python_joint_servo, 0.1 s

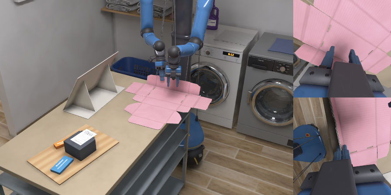R joints -38 -5 106 1 -80 -51, 394 36 60, 27 23 -93, 96 -5 26, 6. L joints -8 14 93 0 -107 27, 515 151 104, 0 0 -100, 32 -95 0, 46. Torso joints 826. Base. Camera 2319 762 1169, -78 -34 -52, -40 92 -1
right.servo_j([-0.665, -0.089, 1.850, 0.021, -1.398, -0.893])
right.gripper.move(0.006)
left.servo_j([-0.147, 0.252, 1.623, 0.001, -1.876, 0.468])
left.gripper.move(0.046)
torso.move(0.826)
base.move(0.000, 0.000, 0.000)

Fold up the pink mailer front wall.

right.servo_j([-0.747, -0.095, 1.852, -0.044, -1.393, -0.692])
right.gripper.move(0.000)
left.servo_j([-0.147, 0.253, 1.622, 0.001, -1.875, 0.468])
